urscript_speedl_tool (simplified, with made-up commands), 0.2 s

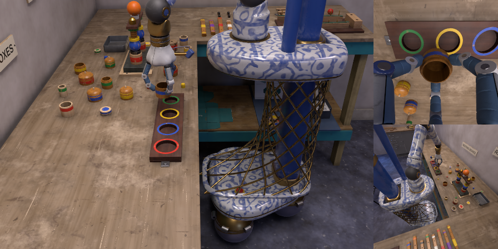R -89 575 1096, 0 100 1, -52 1 -86, 46, tips 0 -30 145, 27 15 146, -27 15 145. Base. Camera 1517, -1 55 83, 100 2 0

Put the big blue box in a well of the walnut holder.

speedl(in_tool([0.144, 0.172, 0.046, 0.00, 0.00, 0.00]), a=5)
rq_move(200)
set_thumb([0.000, 0.000, 0.000])
set_index([0.000, 0.000, 0.000])
set_middle([0.000, 0.000, 0.000])
set_base([0.000, 0.000, 0.00])
